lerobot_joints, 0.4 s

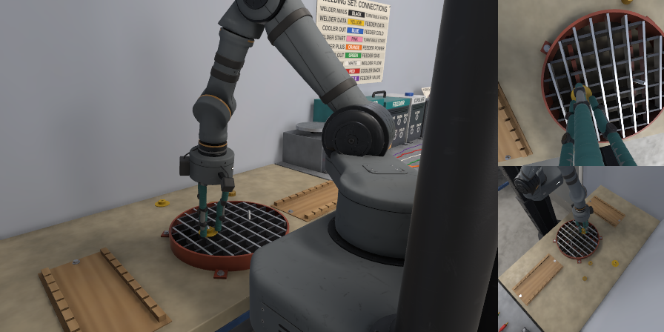R joints 43 -62 31 127 -16 16 -2, 501 -8 55, 16 0 -99, 49 -87 8, 34. Torso joints 792. Base. Camera -121 408 440, 71 -63 -30, -67 -75 -1
{"j1.pos": 43.0, "j2.pos": -62.5, "j3.pos": 30.5, "j4.pos": 127.1, "j5.pos": -16.4, "j6.pos": 16.4, "j7.pos": -2.5, "grip.pos": 27, "t1.pos": 792.3, "forward.pos": 0.0, "left.pos": 0.0, "turn_left.pos": 0.0}

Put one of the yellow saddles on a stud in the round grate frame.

{"j1.pos": 42.5, "j2.pos": -61.7, "j3.pos": 28.8, "j4.pos": 126.7, "j5.pos": -15.4, "j6.pos": 18.8, "j7.pos": -5.0, "grip.pos": 28, "t1.pos": 792.4, "forward.pos": 0.0, "left.pos": -0.2, "turn_left.pos": 0.0}
